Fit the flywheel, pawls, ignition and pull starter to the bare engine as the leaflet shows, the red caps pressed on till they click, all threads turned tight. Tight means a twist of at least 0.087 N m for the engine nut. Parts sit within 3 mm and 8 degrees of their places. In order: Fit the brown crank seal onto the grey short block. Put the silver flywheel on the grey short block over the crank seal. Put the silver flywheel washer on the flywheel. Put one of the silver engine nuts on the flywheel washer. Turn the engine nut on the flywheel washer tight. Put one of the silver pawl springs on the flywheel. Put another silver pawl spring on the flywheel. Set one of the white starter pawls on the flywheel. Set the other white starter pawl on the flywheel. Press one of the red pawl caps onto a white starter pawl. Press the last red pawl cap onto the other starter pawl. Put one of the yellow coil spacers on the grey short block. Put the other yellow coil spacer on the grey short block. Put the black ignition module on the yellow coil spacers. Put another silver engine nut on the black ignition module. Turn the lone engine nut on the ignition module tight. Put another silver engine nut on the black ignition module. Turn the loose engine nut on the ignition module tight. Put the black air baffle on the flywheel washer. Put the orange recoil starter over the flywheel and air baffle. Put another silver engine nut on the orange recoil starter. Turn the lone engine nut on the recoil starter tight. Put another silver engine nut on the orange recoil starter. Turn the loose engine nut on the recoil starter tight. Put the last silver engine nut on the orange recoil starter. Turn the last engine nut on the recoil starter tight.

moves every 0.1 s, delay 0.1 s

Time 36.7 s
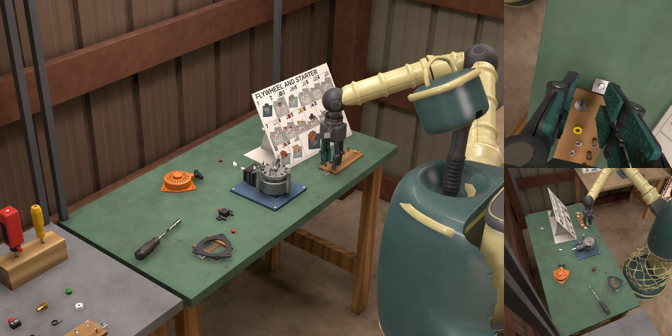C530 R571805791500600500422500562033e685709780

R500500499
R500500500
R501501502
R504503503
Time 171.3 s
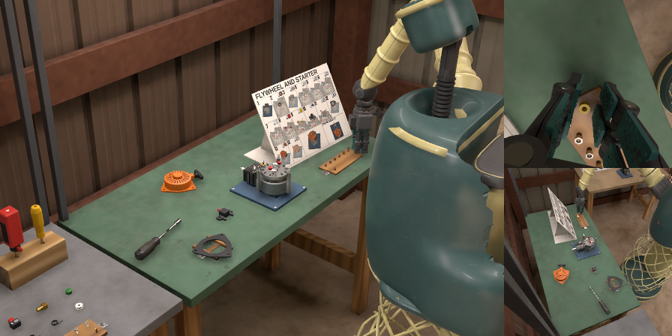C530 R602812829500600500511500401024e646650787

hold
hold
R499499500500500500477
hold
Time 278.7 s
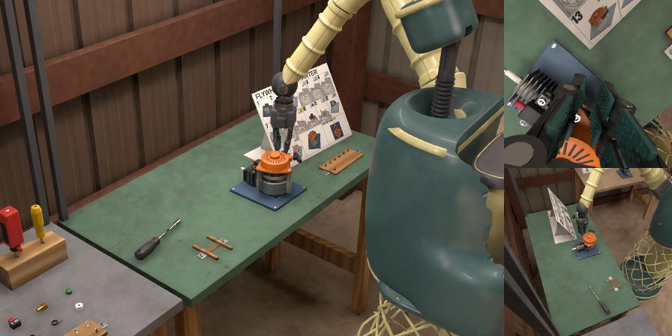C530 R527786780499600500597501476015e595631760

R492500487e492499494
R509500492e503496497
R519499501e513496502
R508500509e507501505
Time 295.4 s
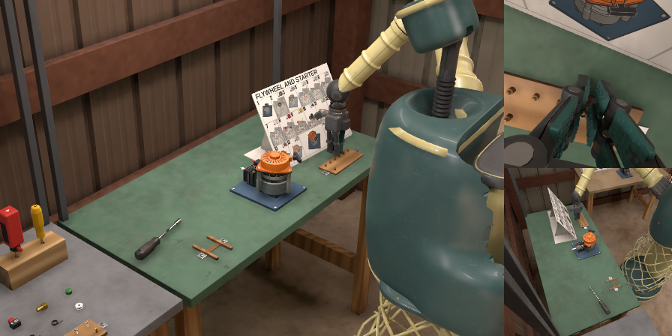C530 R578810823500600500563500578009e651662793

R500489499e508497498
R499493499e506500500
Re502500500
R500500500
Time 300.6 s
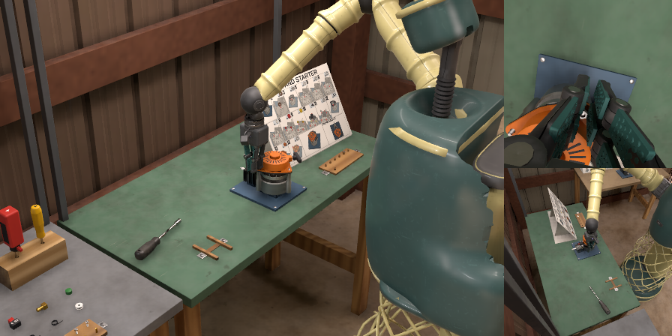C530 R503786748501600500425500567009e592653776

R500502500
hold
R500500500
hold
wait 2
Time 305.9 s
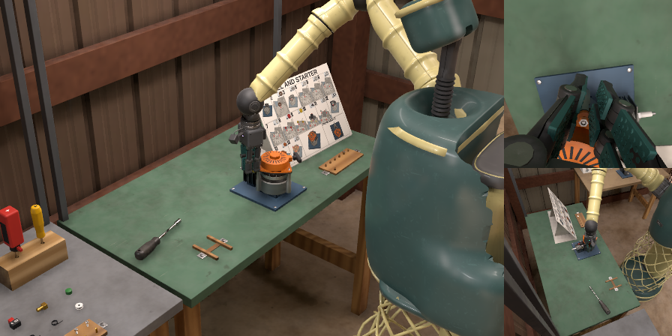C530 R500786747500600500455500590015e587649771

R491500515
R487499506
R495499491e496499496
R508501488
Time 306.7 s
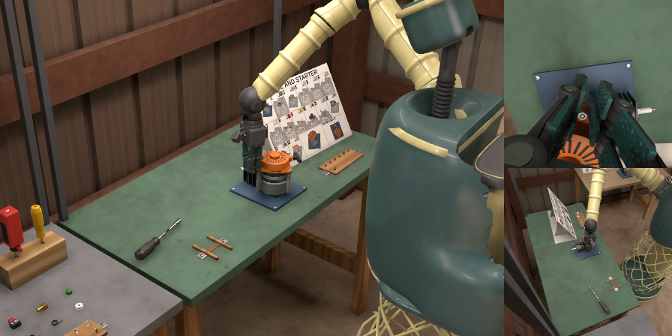C530 R501786750500600500455500589016e589649771

R495499491
R508501488e501494497
R515499497e509496503
R505498509
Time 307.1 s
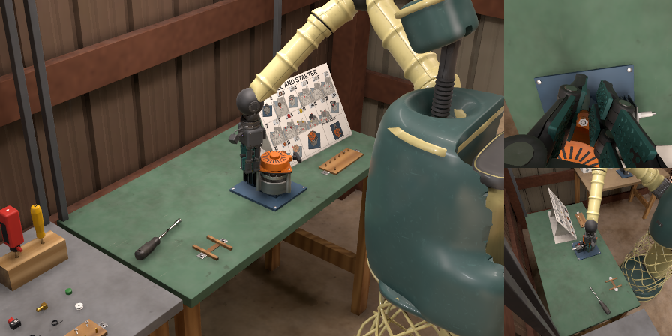C530 R500786748500600500455500590015e587649770

R491500515
R487500505
R495500491
R508501488
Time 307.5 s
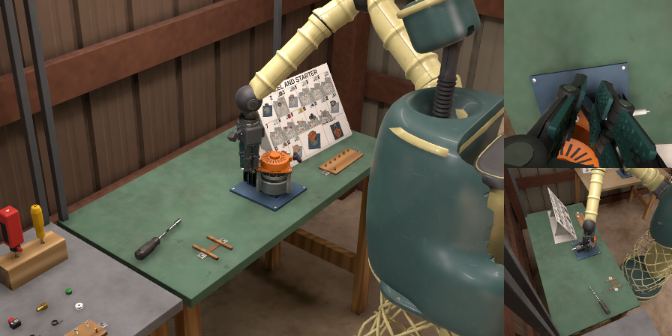C530 R498786750500600500456500590015e587650772

R515499498
R505498508e508502506
R490500514e499510507
R486499505
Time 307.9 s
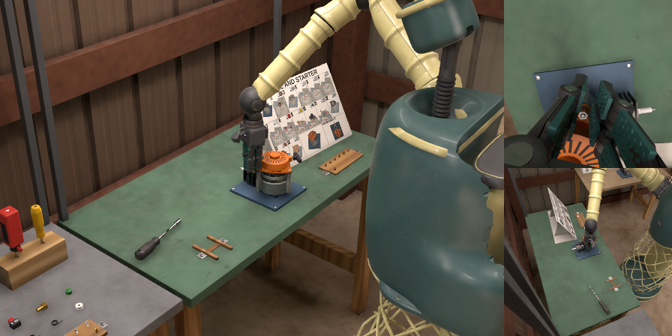C530 R501786750500600500455500590016e589649771

R495500491
R506501489
R510499499
R507500506
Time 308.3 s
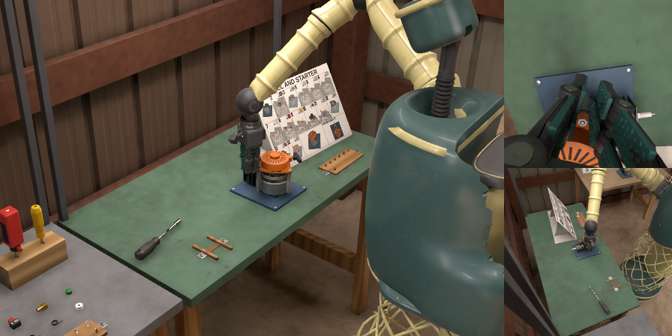C530 R500786748500600500456500590015e587649771

R503503504
R500503501
hold
hold
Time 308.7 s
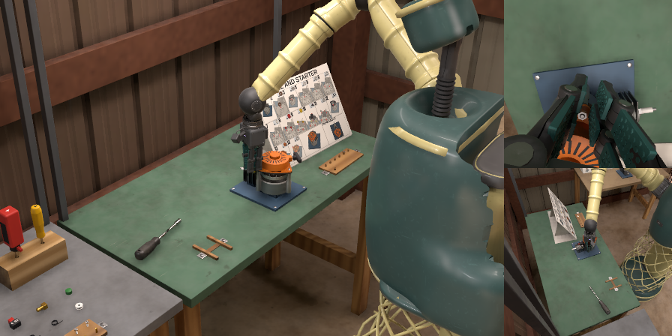C530 R501787750500600500456500590015e588649771

R503500498
R503498498
R492498505
R482499509e494510503
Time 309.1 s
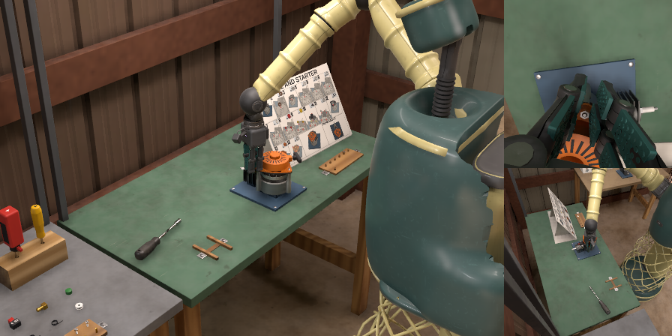C530 R502787749500600501455500589015e589649771

R489500498e495505500
R502500488
R513499490
R513498501
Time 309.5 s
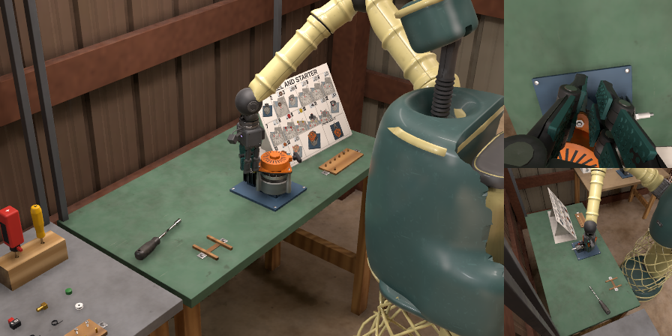C530 R499787748500600500455500590015e587650771

R498500512
R487501514
R490500499
R502500487e498496496
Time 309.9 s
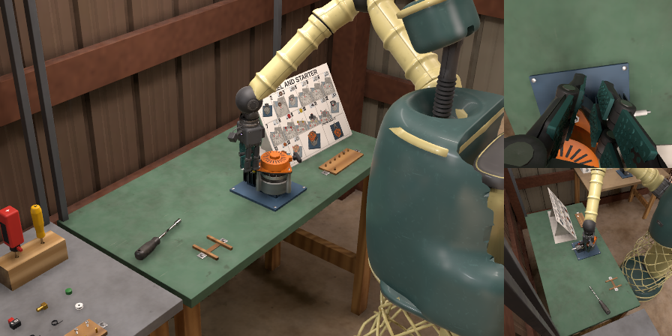C530 R498786751500600500456500590015e587650771

R513500489
R513498503
R498499513
R488500516
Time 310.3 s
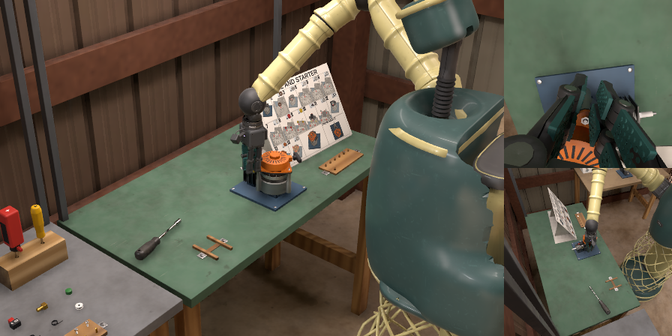C530 R500787748499600500455499589015e588649771

R491499499
R503500486
R512500488e504494498
R513499502
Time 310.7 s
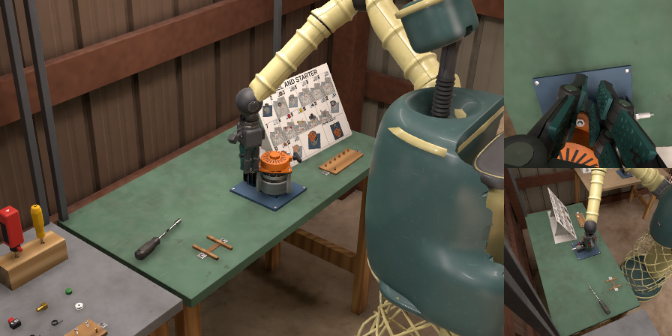C530 R499787747500600500455500590015e586649770

R498500513
R488500516
R491499499
R504500486
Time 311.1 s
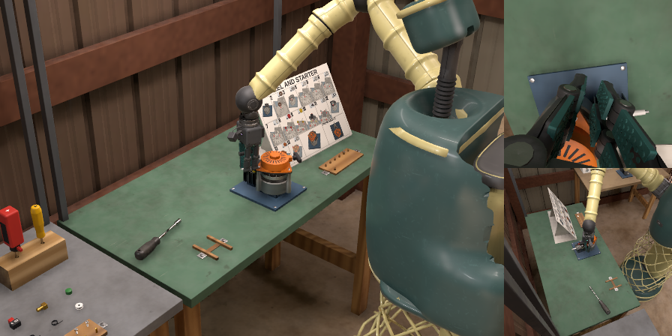C530 R498786751500600500456500590015e587651772

R513500489
R512499502e509498505
R498500512e504506508
R487501513e495510504
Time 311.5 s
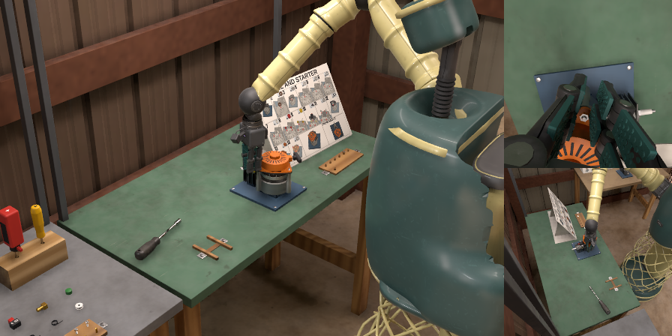C530 R501786749500600501455499589015e588649771

R490500499
R501500488
R512500490
R513498503
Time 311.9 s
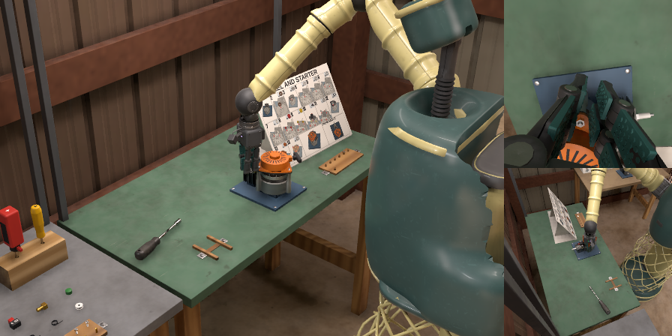C530 R499787747500600500456500590015e586650770

R498499512
R488500516e497509505
R492499501
R503500486
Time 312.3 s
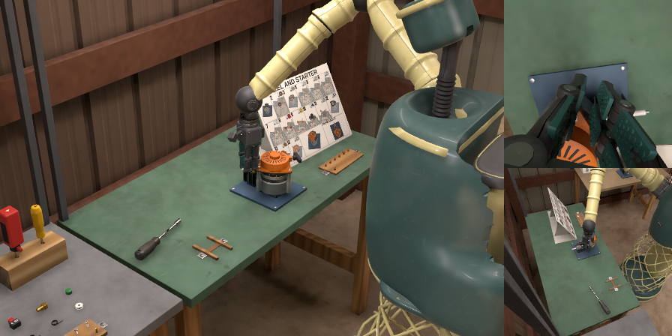C530 R498786751500600500456500590015e587651772

R512500487
R512498501
R498499513
R488500517e496510505
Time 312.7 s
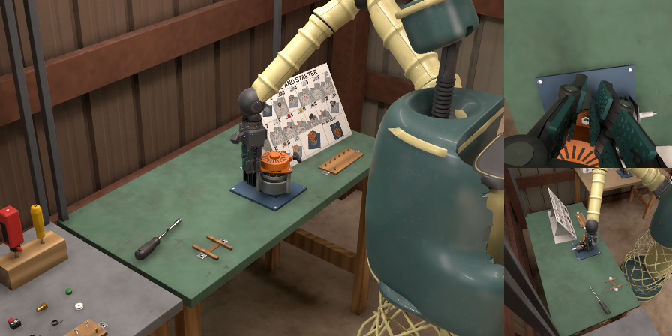C530 R500787748499600500455499589014e588649771

R490499502
R499500489
R503500487
R503499496
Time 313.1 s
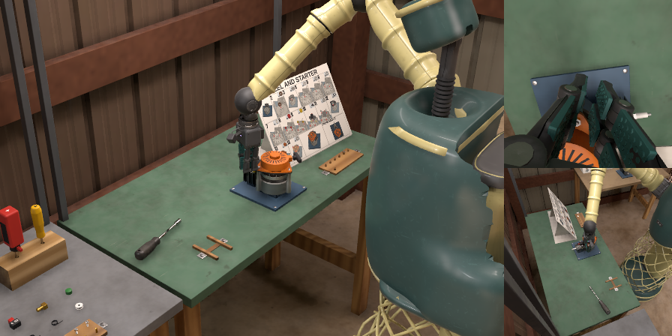C530 R498787748500600500456500590015e586650771

R506500504
R509501506
R506502503
R502502499
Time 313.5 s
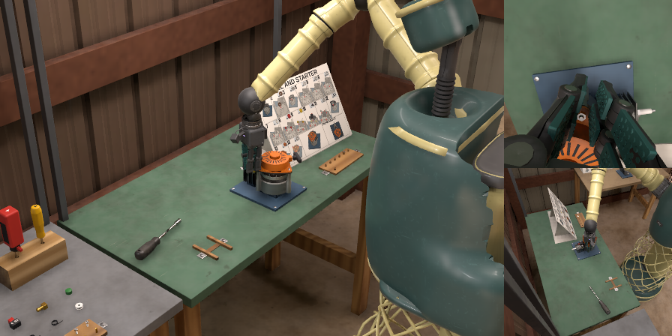C530 R501787750500600500456500590015e588649771

hold
R500502499
hold
hold
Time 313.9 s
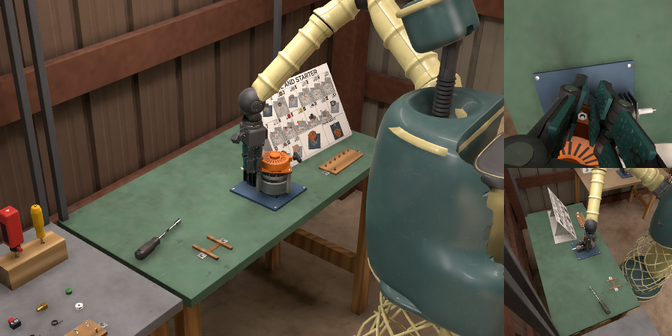C530 R501787749500600501455500590014e588649771

R502501499500491500500
R503500498499482500500e509507510
R504499498499479501500
R503500498500480501486
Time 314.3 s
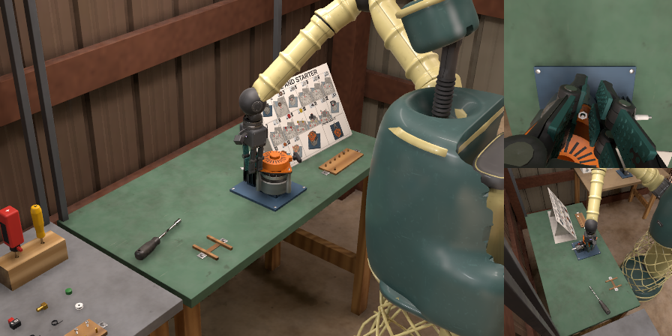C530 R502787749500600500441500580015e589650773

R501500498500488500500
R500500498500496500500
R499500499500499500500
Re500503502
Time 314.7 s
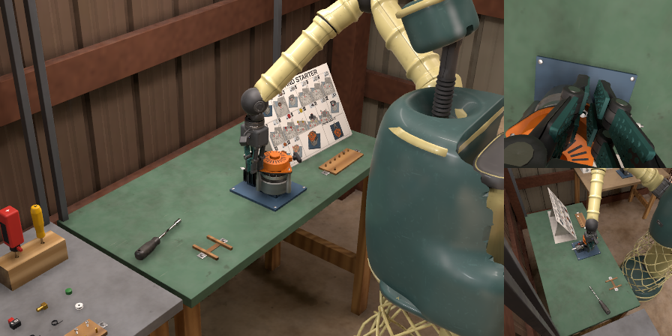C530 R503787749500600500429500570010e591652775

hold
R499500499500502500500
R498500500500508500500
R498500501500515500500
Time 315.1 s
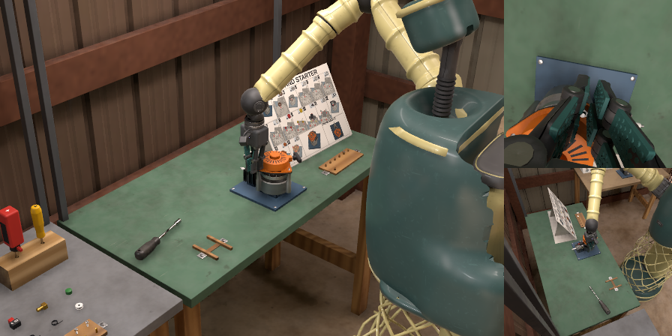C530 R503787749500600500431500572009e591652775

R498500502500518500500
R498500502500519500500e496495494
R498500502501519500500
R498500502501519501500
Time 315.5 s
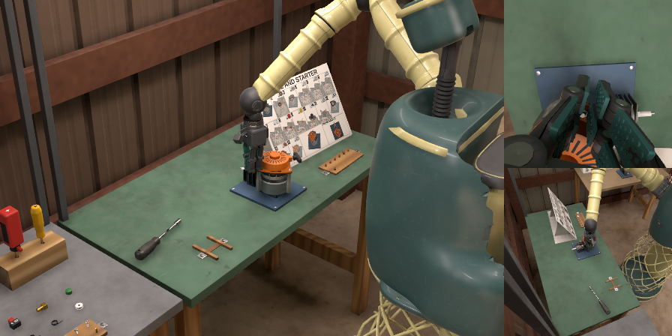C530 R502787750501600500452500588010e589650773

R499500502501519500500e496494494
R499500502500517500500
R500500501500511500500
hold
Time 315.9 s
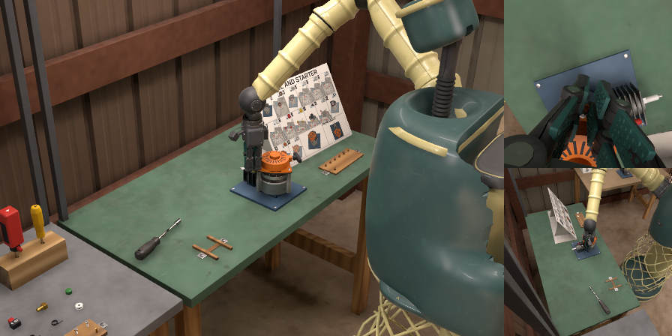C530 R501787751500600500475500597010e588648770

hold
R500500499500500500510
R500500499500500500505
hold
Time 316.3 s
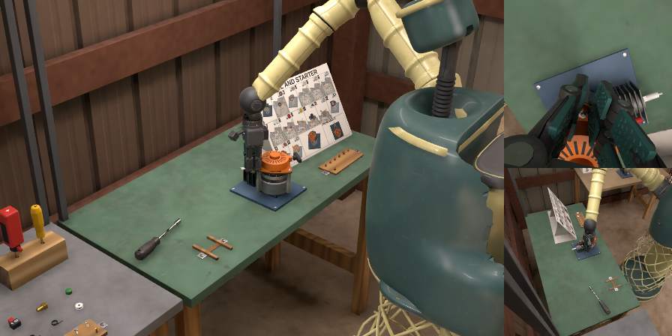C530 R501787751500600501477499597019e587647769

hold
hold
hold
R500498500
R500487500500499500500
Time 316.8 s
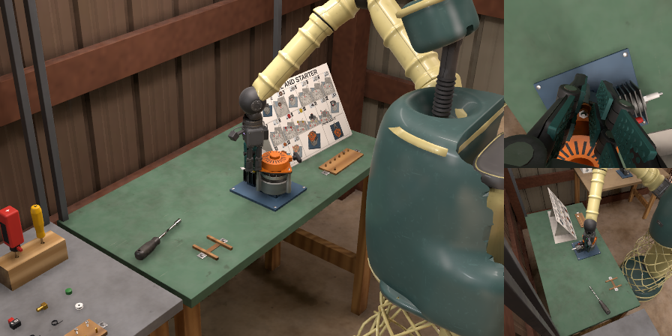C530 R501787751500600501477499597015e587647769

R500474500500498500500
R501459500500495500500
R503448501500492500500e530483502
R505441503500489500500e536484504
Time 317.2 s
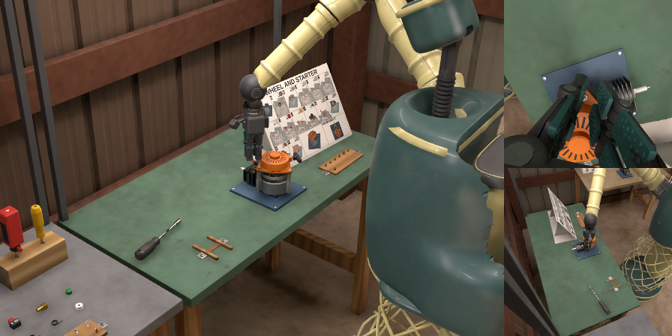C530 R502773751500600501471499596015e593642768

R507439506499487499500e537485503
R509438508499486499500e538486503
R512439509500485500500e539488504
R516440512500484500500e540491505
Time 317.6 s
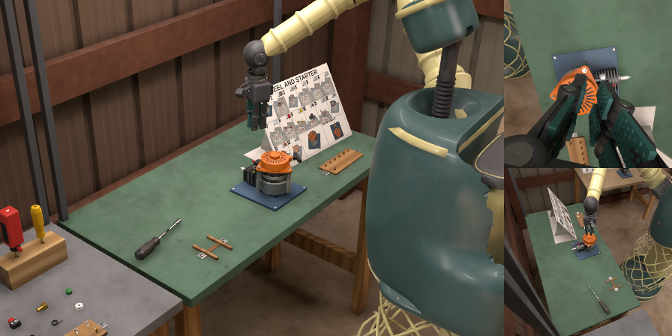C530 R505746754500600500453500588015e610635770

R519442515500483499500e541494505
R523445519500482499500e542498506
R528448522500481499500e544501508
R533453526500481499500e546505509
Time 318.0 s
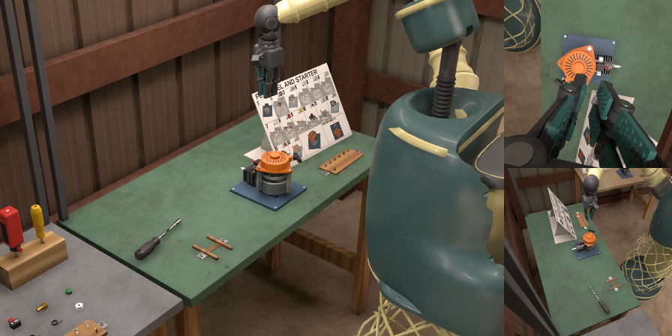C530 R515721761499600500431499573015e628632772

R538459529500481499500e547509510
R542468533500480499500e549515512
R545476536500479500500
R548488537500478499500
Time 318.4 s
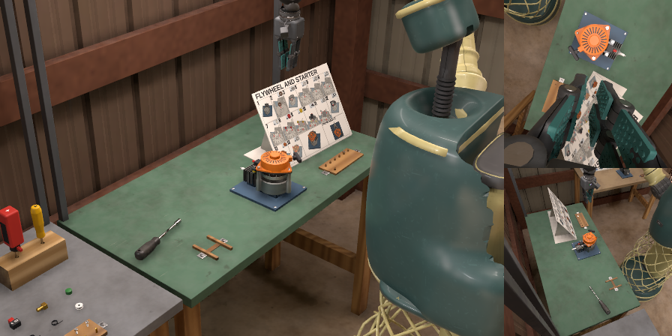C530 R532705774499600500413499549015e650636777

R550497538500478499500e548531514
R549509538500479499500e547537515
R548519537500479499500e545541513
R545528534500479499500e541542511
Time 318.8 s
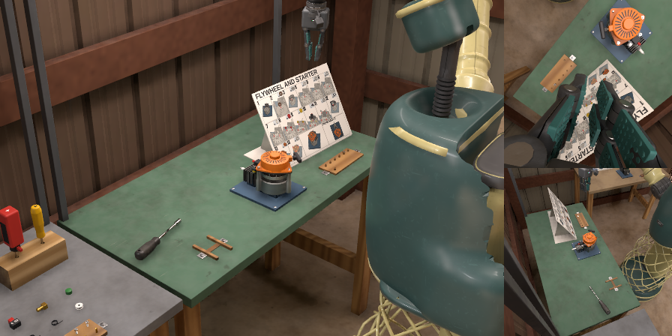C530 R554705791499600500402499519015e672650783

R542534532501478499500e538545510
R538540529501478499500
R535547526500479499500
R531551523500480499500
